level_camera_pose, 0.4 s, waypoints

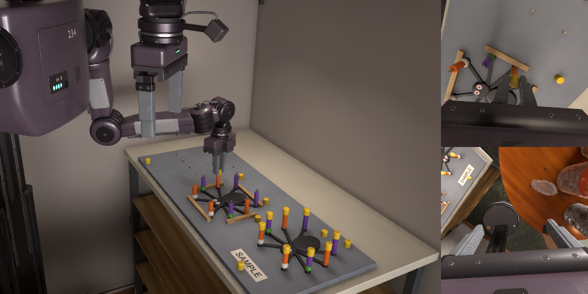R -82 247 671, 0 100 0, -24 0 -97, 110. L 22 657 1303, 0 100 0, 62 0 78, 17. Base. Camera 745, 2 40 91, 100 -4 0
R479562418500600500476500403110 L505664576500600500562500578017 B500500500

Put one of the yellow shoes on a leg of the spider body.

L505664576500600500562500578034
